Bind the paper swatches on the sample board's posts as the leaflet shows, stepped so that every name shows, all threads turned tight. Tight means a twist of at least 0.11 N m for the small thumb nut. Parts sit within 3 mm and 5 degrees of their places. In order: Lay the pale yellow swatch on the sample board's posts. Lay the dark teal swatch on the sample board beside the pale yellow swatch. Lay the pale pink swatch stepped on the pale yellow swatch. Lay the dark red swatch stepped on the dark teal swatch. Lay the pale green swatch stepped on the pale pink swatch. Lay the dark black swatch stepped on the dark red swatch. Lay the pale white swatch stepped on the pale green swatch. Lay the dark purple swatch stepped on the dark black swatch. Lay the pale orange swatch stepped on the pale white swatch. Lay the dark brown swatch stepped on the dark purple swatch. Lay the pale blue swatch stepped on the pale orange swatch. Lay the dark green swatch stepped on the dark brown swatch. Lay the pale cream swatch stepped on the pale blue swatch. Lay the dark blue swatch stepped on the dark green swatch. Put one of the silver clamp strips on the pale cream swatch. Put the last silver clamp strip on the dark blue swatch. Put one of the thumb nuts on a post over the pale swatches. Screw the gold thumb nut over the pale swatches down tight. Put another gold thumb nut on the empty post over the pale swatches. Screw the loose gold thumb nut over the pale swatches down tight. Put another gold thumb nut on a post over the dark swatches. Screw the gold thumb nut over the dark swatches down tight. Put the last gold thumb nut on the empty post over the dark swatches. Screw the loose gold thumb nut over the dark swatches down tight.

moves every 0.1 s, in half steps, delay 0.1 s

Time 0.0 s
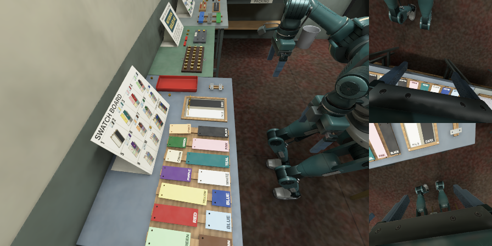C552 R588610409500600500510500599110e620567475 L597622330499600500490500400110e641550271

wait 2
L498498496500496500500
L497496490500490502500
L496494482500484502500
L496492476500476502500
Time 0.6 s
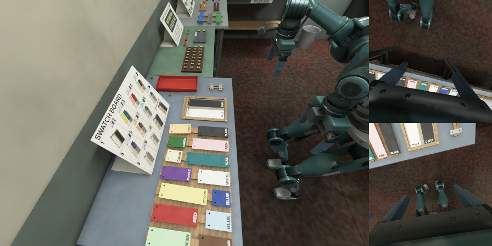C552 R588610409500600500510500599110e620567475 L596621328498600500497500400110e643550270

L495488469502470504500
L493486463501464506500
L496488457502458504500
L496488453504454504500e538510479
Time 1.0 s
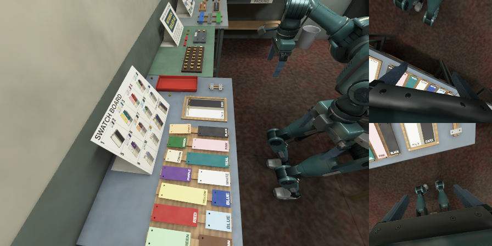C552 R588610409500600500510500599110e620567475 L595618320495600501525502403110e649553265

L499488450504450504500
L501488448506444505500
L503490448508440503500
L505494448510438501500
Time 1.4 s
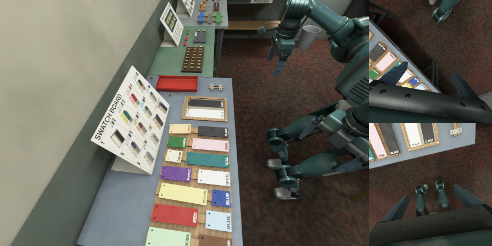C552 R588610409500600500510500599110e620567475 L595615307491600504567509426110e659557260

L507498450512436499500
L508502455514436499500e535546473
L508508459514434497500e528550474
L507512465515434493500e522552476
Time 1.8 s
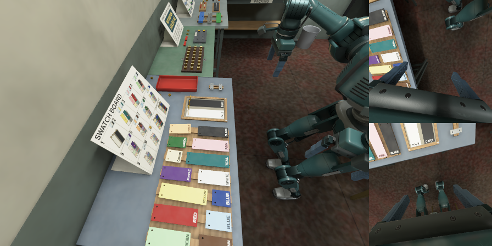C552 R588610409500600500510500599110e620567475 L597616297489599511594514469110e667568253

L507516472517436492500e514556479
L504520482517438490500e508558481
L503522488517440488500e501558484
L500522496515442485500e491558487
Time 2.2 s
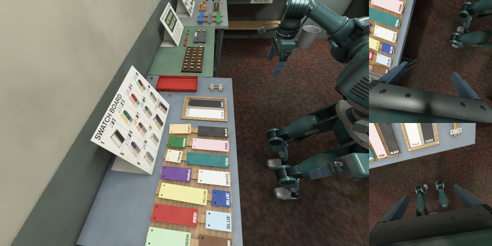C552 R588610409500600500510500599110e620567475 L598620293490598519599508511110e669580249

L496522504513446485500e481558490
L493522511512448483500e470556493
L490518517510452483500e464548497
L488516521508454483500e462540499
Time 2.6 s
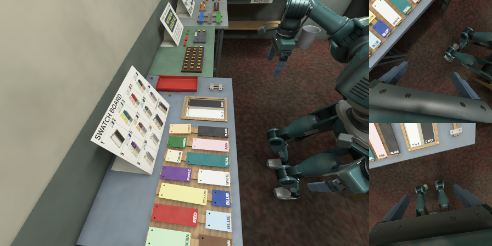C552 R588610409500600500510500599110e620567475 L596625296494597525584491553110e664592248

L486512525504456482500e457534504
L485510527502460482500e453530506
Re500498498 L485506527497462484500e453518508
L485502527493464485500e451512510
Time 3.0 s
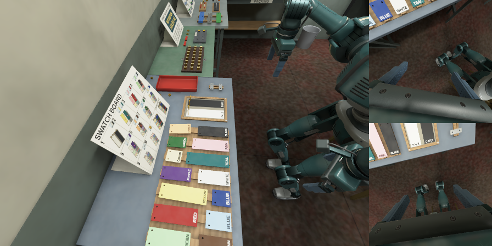C552 R588610409500600500510500599110e620567475 L593627301498597525566482573110e654598249

L484496527491462487500e447504511
Re500498498 L484496525489466489500e455496514
L486494521489470491500e457492514
Re500498498 L486490517486470495500e463488515
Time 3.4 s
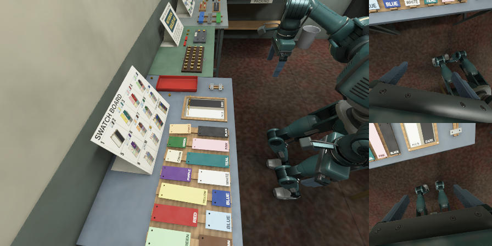C552 R588610409500600500510500600110e620567475 L590626307502599517541484590110e643598252

L489492515486472497500e468484515
L489490511486476497500e471484513
L489488509488478499500e475484512
L491490507490480499500e481482510
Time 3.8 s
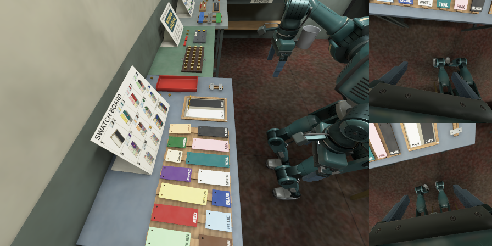C552 R588610409500600500510500599110e620567475 L587624309501600508524492597110e637595255

L493492505490482499500e481486510
L494492503490486501500e485488509
L496494504494490501500e491490505
L498494502496492502500
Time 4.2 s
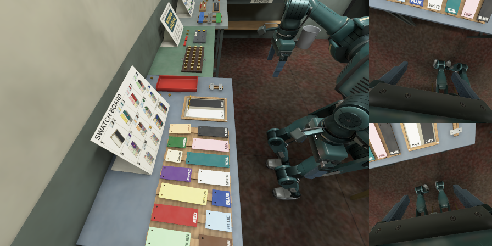C552 R588610409500600500510500599110e620567475 L586622310500600501513499599110e634592257

L498496500
L500498500498498500500
hold
hold
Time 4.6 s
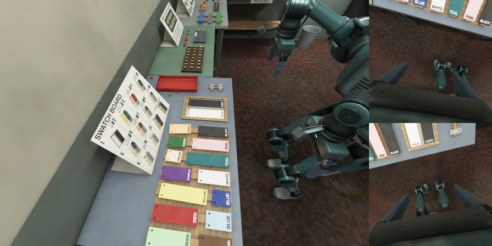C552 R588610409500600500510500599110e620567475 L586621310500600500511500599110e633591257

hold
B502500500
B509500500
B520501499
B532501499
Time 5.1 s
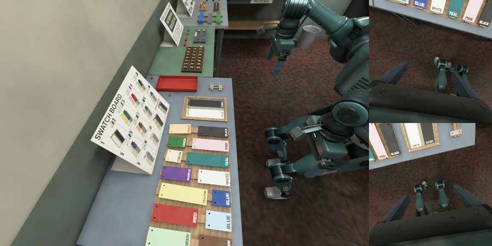C552 R585610409500600500510500599110e616567475 L582621310500600500511500599110e629591257

B542501499
B551502499
B557502498
B561502498
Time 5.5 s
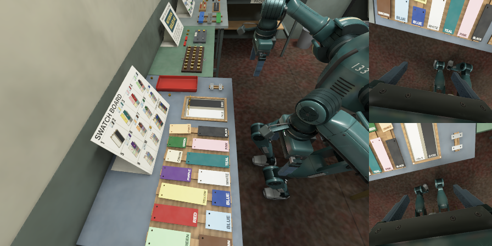C552 R563610411500600500511500599110e595567477 L560621312500600500511500599110e607591259

B564502498
B565502498
B563502498
B559502499
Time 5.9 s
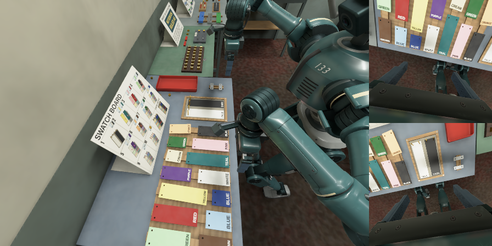C552 R534610414501600500511500599110e567567479 L531622315500600500512500599110e577591261

L500500500 B554502499
B548502499
B539501499
B528501499
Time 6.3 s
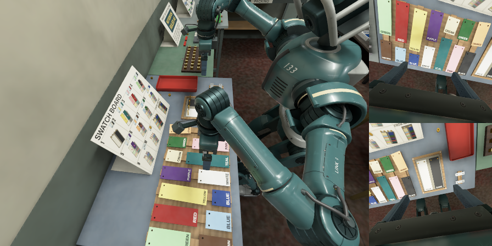C552 R513610416501600500511500599110e546567481 L509622317500600500512500599110e555591263

B518501499
hold
hold
hold
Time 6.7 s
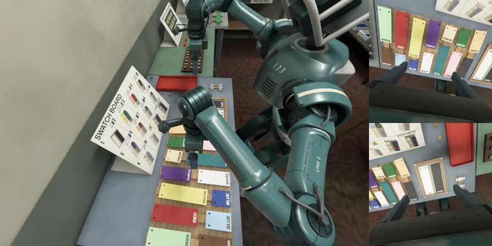C552 R508610416501600500512500599110e542567481 L505622317500600500513500599110e551591264

hold
hold
L500500500
hold
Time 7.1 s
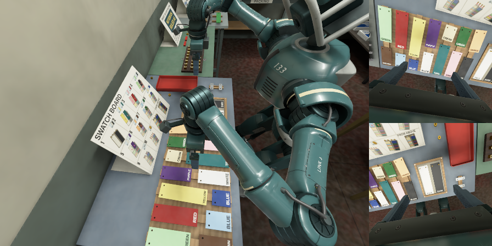C552 R509610416500600500512500599110e542567481 L505622317500600500513500599110e551591264

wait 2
E503505
E511518
E517528
E516526
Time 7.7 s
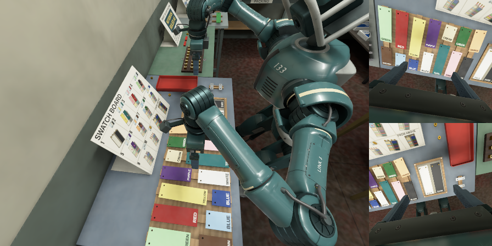C552 R509610416500600500512500599110e542567482 L505621317500600500513500599110e551591264

hold
hold
hold
hold
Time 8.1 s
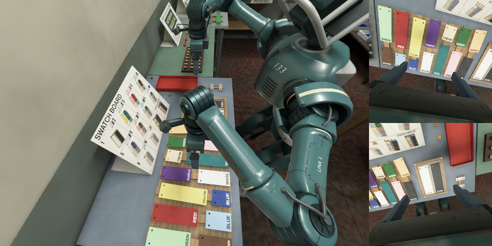C552 R509610416500600500512500599110e542567482 L505622317500600500512500599110e551591264

hold
hold
R506500515 L491514495500500500460
R511500532 L479528489500500500460
R519500551 L468544483500502500461
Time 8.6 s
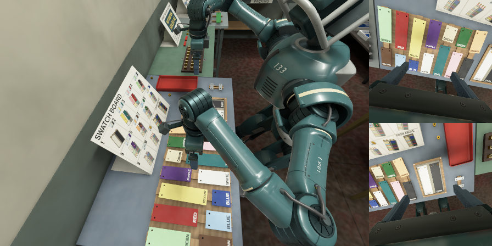C552 R510610419500600500512500599110e543567485 L503625316500600500513500599096e551592263

R525500566 L457558477
R529498581 L449570472
R534498588e559514567 L444576470
R535500592e565518566 L444578470500502500500
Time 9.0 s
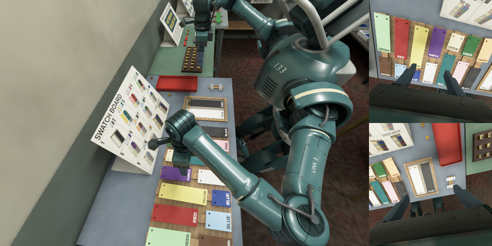C552 R516610436500600499512501599110e554571499 L492639310501600500513500599066e549596264

R535500592e568522560 L442578469
R535500592 L442578469500502502500
R535500592 L444578470
R535500592 L449572472500502502500
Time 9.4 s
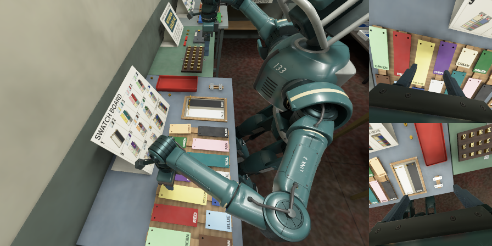C552 R524610457500600499511501599110e570577512 L479657303501600500515500599066e545601267

R533500592 L457562477
R535500592 L472550486
R535500590 L486536496
R531498581 L496518499
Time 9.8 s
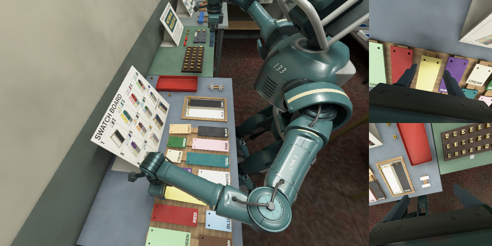C552 R532610476500600499511501599110e586585519 L473668300501600500515500599066e541605270

R526498571
R521500552e540506506 L500500500
R513500534e532500505
R506500517502502500500
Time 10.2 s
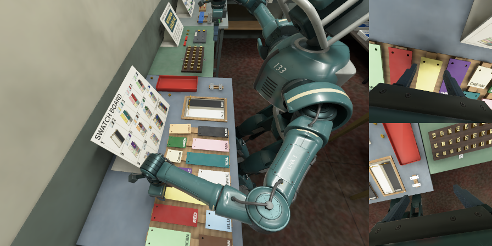C552 R537610488500600499511501599110e595588521 L473669300500600500515500599066e541605270

hold
R500500500
hold
R500500500
hold
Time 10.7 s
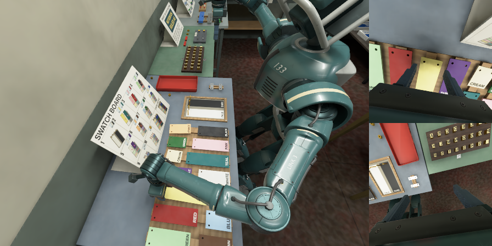C552 R537610489500600500512500599110e595588521 L473669300500600500515500599066e541605270

hold
L500512500
L500522500
L500526500
L498522500
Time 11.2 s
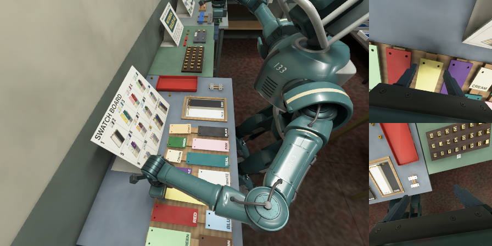C552 R537610489500600500512500599110e595588521 L473673300500600500515500599066e541606271

L498512500
hold
hold
L500500498500500500480
hold
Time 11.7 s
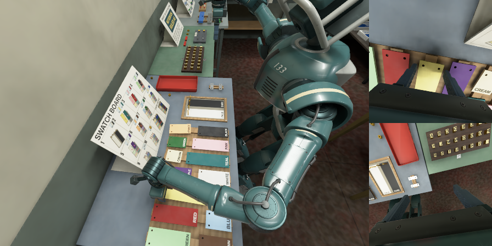C552 R537610489500600500512500599110e595588521 L472674300500600500515500599065e541607271

hold
hold
hold
hold
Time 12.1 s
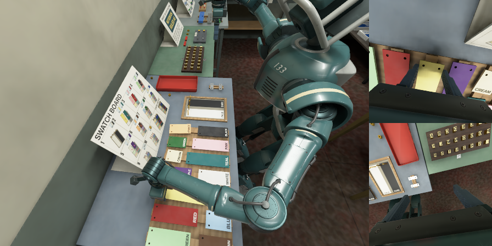C552 R537610489500600500512500599110e595588521 L472674300500600500515500599057e541607271

L500492500
L500474500
L503452508
L507434521e498472498
L514444544
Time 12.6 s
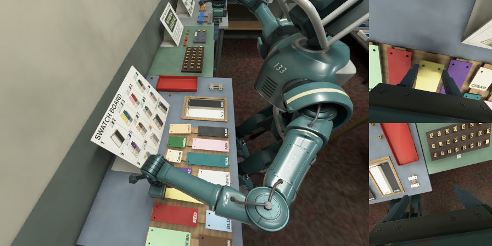C552 R537610489500600500512500599110e595588521 L473667301500600500515500599057e541603270

L523472576
L528494597500498500500
L530500601
L532502602
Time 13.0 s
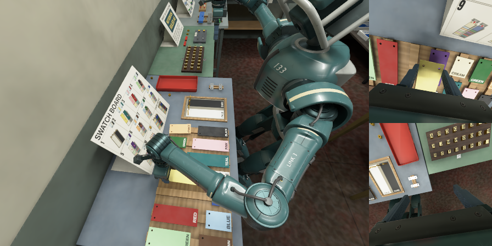C552 R537610489500600500512500599110e595588521 L478661318499600500514500599057e537603273

L532504602
L532504602
L532502602500498498500
L532502600e458500554
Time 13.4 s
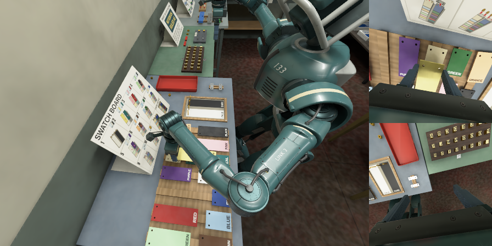C552 R537610489500600500512500599110e595588521 L485662341500600500514500599057e529605282

L532504602
L530504601
L530502601
L530502599500498500500
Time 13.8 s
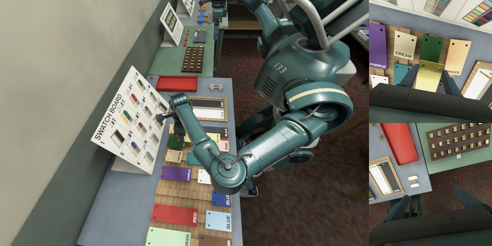C552 R537610489500600500512500599110e595588521 L492662364500600500513500599057e520605297

L532502600
L532504602
L532504602
L528502595
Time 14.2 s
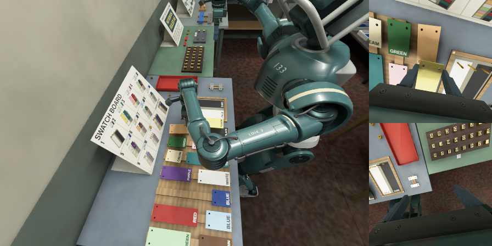C552 R537610489500600500512500599110e595588521 L499663386501600499512500599057e514607316

L526502587502498502500
L522502572
L517500551
L510500530
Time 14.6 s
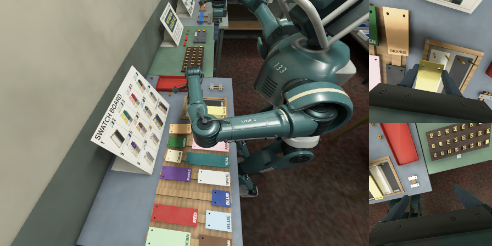C552 R537610489500600500512500599110e595588521 L505663405500600500511500599057e512608330

L502500512
L500500502
hold
hold
hold
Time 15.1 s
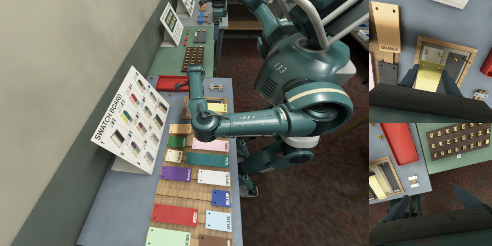C552 R537610489500600500512500599110e595588521 L505664406500600500512500599057e512608332

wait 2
L498500500
L494502501
L490504501
L488504500
L490502503
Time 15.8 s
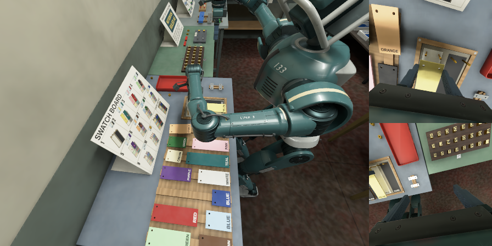C552 R537610489500600500512500599110e595588521 L503664406500600500512500599057e512608332

L490502503
L490504503
L490504501
L490502501
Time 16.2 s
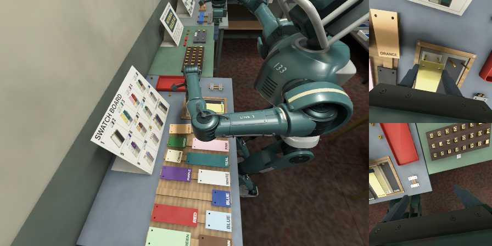C552 R537610489500600500512500599110e595588521 L501665407500600500512500599057e512608333

L488502500
L490504501
L494508501
L496510501
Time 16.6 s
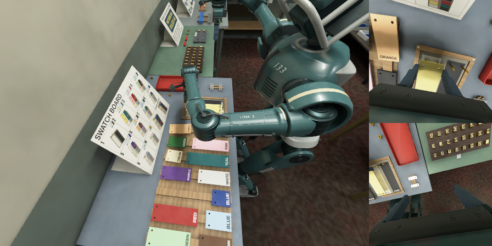C552 R537610489500600500512500599110e595588521 L499666407500600500512500599057e512609333

L498510500
L500510500
L500512500
L500510500
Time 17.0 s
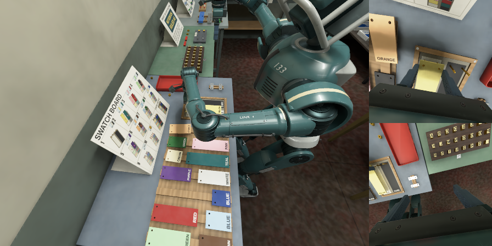C552 R537610489500600500512500599110e595588521 L498668407500600500512500599057e513610333

L498504500
hold
L504502499
hold
L501502496
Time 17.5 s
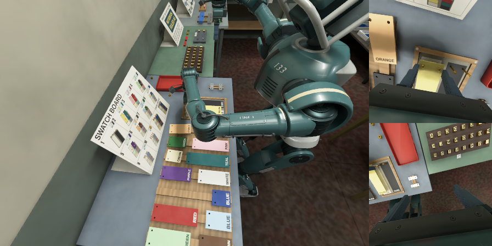C552 R537610489500600500512500599110e595588521 L499669407500600500512500599057e513610333

L498500500
L499500506
hold
L500502500
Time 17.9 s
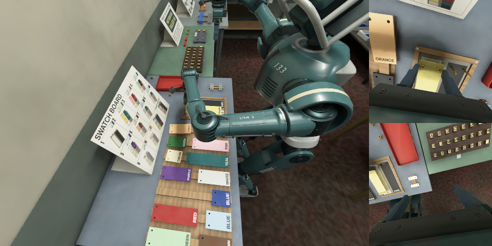C552 R537610489500600500512500599110e595588521 L499669407500600500512500599057e513610334

L498504498
L500508498
L500510500
L500512500
